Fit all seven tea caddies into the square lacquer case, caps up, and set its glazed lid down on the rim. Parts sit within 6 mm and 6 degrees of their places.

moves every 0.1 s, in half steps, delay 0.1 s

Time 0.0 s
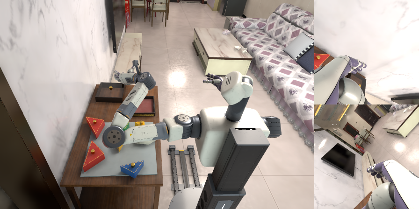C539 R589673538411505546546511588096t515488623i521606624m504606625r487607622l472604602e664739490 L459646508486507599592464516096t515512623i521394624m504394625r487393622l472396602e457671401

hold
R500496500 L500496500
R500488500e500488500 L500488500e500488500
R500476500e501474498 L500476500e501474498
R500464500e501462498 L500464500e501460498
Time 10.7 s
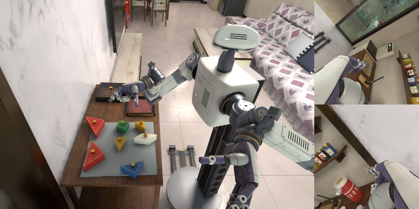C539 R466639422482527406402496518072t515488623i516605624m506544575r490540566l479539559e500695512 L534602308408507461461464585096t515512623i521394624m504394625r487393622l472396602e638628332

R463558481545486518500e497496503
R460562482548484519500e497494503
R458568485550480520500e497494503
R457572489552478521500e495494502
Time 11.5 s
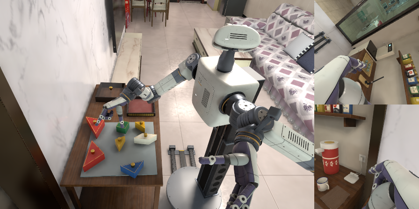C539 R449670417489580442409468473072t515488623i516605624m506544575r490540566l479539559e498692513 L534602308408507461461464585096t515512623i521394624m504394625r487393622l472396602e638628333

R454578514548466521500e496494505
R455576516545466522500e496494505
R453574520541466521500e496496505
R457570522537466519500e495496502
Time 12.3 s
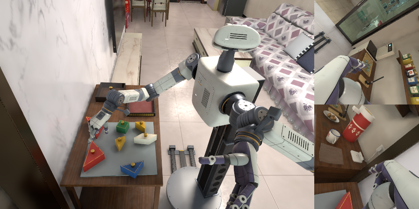C539 R430701427480597488446479418072t515488623i516606624m506544575r490540566l479539559e496690515 L534602308408507461461464585096t515512623i521394624m504394625r487393622l472396602e638628333

R470548527522472515500e497498503
R472542526519474512500e497498503
R476538523517478511500e497496503
R479532520513482510500e497496501
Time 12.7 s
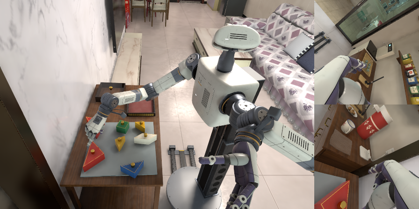C539 R423710433472596498466488407072t515488623i516606624m506544575r490540566l479539559e495689515 L534602308408507461461464585096t515512623i521394624m504394625r487393622l472396602e638628333

R483526517510484508500e497498501
R486520514509488506500
R490512509507492505500
R494506504
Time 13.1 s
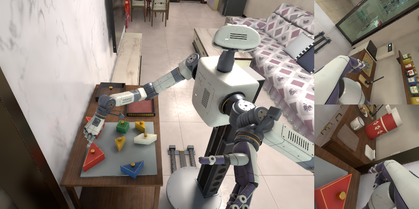C539 R419716436466594502476493403072t515488623i516606624m506544575r490540566l479539559e495689516 L534602308408507461461464585096t515512623i521394624m504394625r487393622l472396602e638628333

R499502502
hold
R500500500
hold
R498500499t500504501i500496501
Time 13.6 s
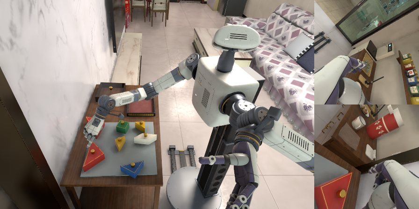C539 R419716437466594502477494403072t515488623i516606624m506544575r490540566l479539559e494688516 L534602308408507461462464585096t515512623i521394624m504394625r487393622l472396602e638628333

R493504497t500512501i500489501
R484512496t500511501i500488501
R484526496t500513500i500486500
R488540497t500512500i500487500
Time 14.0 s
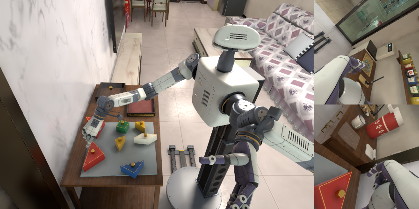C539 R417718436466594502477494403055t515499624i516594625m506544575r490540566l479539559e494688515 L534602308408507461461464585096t515512623i521394624m504394625r487393622l472396602e638628333

R494552498t500513500i500487500
R498556499t500506500i500494500
R500552500t500505500i500495500
R500542500t500503500
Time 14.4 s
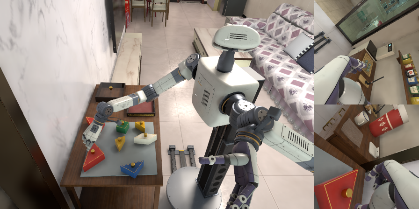C539 R416728436466594502477494403036t515511624i516580625m506544575r490540566l479539559e495690513 L534602308408507461461464585096t515512623i521394624m504394625r487393622l472396602e638628333

R500528500t500503500
R500514500t500501500i500498500
R500504500t500507499i500492499m500500498r500500498l500501499
Rt500502500i500498500m500500499r500500499l500501500
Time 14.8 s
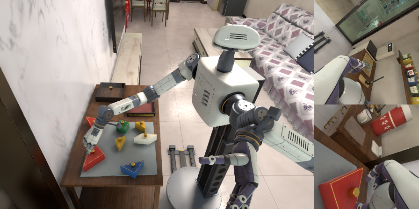C539 R416734436466594502477494403032t515514624i516577625m506544575r490540566l479539559e497691512 L534602308408507461461464585096t515512623i521394624m504394625r487393622l472396602e638628333

Ri500502500r500500501
Rm500500501r500500501l500500501
Rt500504500i499496500
R500502500t500505500i499496500
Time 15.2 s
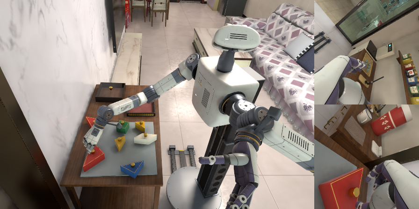C539 R416734436466594502477494403030t515516624i516577625m506544574r490540566l479539559e497691512 L534602308408507461461464585096t515512623i521394624m504394625r487393622l472396602e638628333

R500508500t500505500i500496500
R500516500t500504500i500496500
R500524500500498500500t500504500
R500528500t500504500i500496500
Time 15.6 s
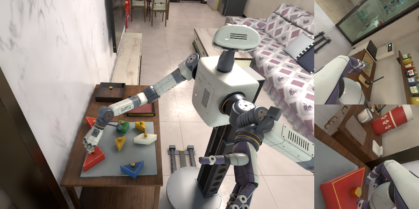C539 R416736436466594502477494403021t515522624i515572625m506544574r490540566l479539560e497691511 L534602308408507461461464585096t515512623i521394624m504394625r487393622l472396602e638628333

R500530500t500504500i500496500
R500522500t500504500i500496500
R500514500t500504500i500496500
Rt500504500i500496500
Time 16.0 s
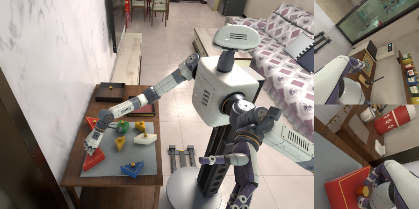C539 R415741436466594502478494403014t515526624i515567625m506544574r490540566l479539560e498692510 L534602308408507461461464585096t515512623i521394624m504394625r487393622l472396602e638628333

Rt500504500i500496500
Rt500499500i500496500
Ri500496500
Rt500505499i500496499
Rt501518495i502485495m500500498r500500498l500500498
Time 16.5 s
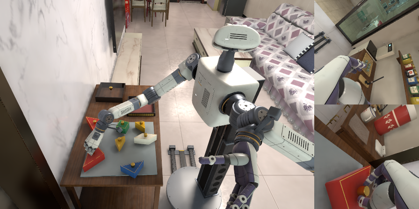C539 R416741435466594502478494403011t515528625i515563626m506544574r490540566l479539560e498692510 L534602308408507461461464585096t515512623i521394624m504394625r487393622l472396602e638628333

Rt502528490i504476489m500500497r500500497
Rt503531488i505472487m500500497r500500497l501500497
Rm500500497r500498495
hold
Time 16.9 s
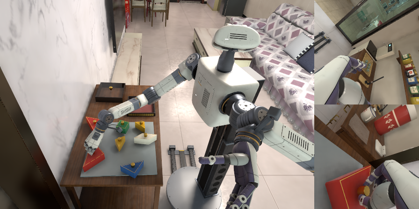C539 R416742436466594502478494403007t515531624i515561625m506544572r490540564l478539557e498692510 L534602308408507461461464585096t515512623i521394624m504394625r487393622l472396602e638628333

Rt503529488r500498496
hold
hold
hold
hold
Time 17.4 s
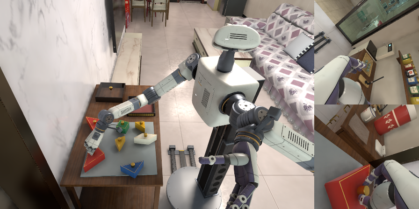C539 R416741436466594502478494403007t515531624i517561625m506544570r490538559l479539556e498692510 L534602308408507461461464585096t515512623i521394624m504394625r487393622l472396602e638628333

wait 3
R500496500
R500488500
R500470500
R501452503500502500500
R507438514500506500500
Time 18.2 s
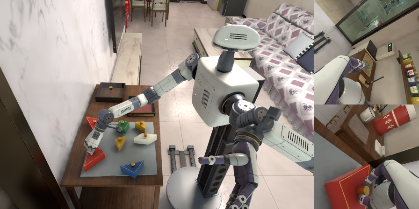C539 R416740436466594502478494403007t515531624i517561625m506544570r490538559l479539556e497692511 L534602308408507461461464585096t515512623i521394624m504394625r487393622l472396602e638628333

R514434529500510500500
R524434553500516500500
R532440575500522500500
R540454589500528500500
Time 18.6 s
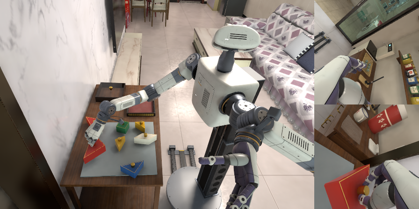C539 R418726442466594505471494405007t515531624i517561625m506544570r490538559l479539556e498692519 L534602308408507462462464585096t515512623i521394624m504394625r487393622l472396602e638628333

R543468597501530498500
R545484598501532498500
R544494600500532500500
R544500600500532500500e559516567
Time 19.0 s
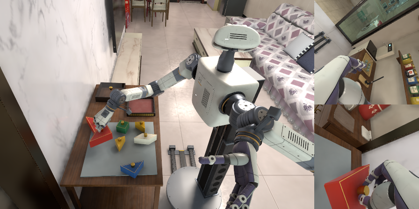C539 R427719462468594512451494413007t515531624i517561625m506544570r490538559l479539556e506696536 L534602308408507462462464585096t515512623i521394624m504394625r487393622l472396602e638628333

R543500601501532498500
R544500600501532498500
R543500601500532500500
R544500600500532500500
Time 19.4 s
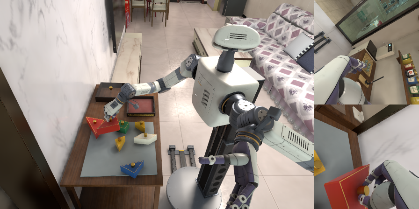C539 R436719484471594518432494427007t515531624i517561625m506544570r490538559l479539556e519698550 L534602308408507462462464585096t515512623i521394624m504394625r487393622l472396602e638628333

R544500600503532499500
R542500599503532499500
R542500599500532500500
R543500601500532500500
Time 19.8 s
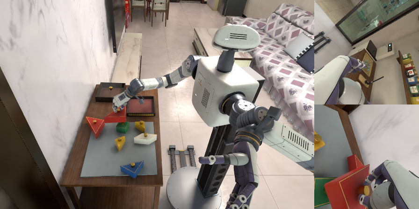C539 R445719505476594525417494444007t515531624i517561625m506544570r490538559l479539556e532696564 L534602308408507462462464585096t515512623i521394624m504394625r487393622l472396602e638628333

R544498600501530498500e570482541
R544498600503532499500e570484535
R542500599503532499500
R542500599500532500500
